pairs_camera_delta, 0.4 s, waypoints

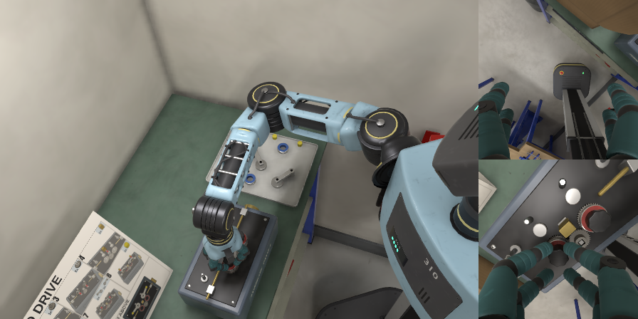R -28 235 1017, 10 57 82, 91 -39 16, 11, tips 19 -14 131, 19 14 131, -19 14 131, -19 -14 131. L 104 385 651, 10 57 82, -25 -78 57, 112, tips 19 66 131, 19 -66 131, -19 -66 131, -19 66 131. Base. Camera 1978, -10 -57 -82

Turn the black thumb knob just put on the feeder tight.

R: position x=+1 y=+5 z=+8 rotation rx=-3.2 ry=-19.3 rz=-27.6 grip=-1 index index_x=+0 index_y=+0 index_z=+0 middle middle_x=+0 middle_y=+1 middle_z=+0 ring ring_x=+0 ring_y=+0 ring_z=+0 | L: position x=+0 y=+0 z=+0 rotation rx=+0.0 ry=-0.1 rz=+0.0 | base forward=+0 left=+0 turn_left=+0.0
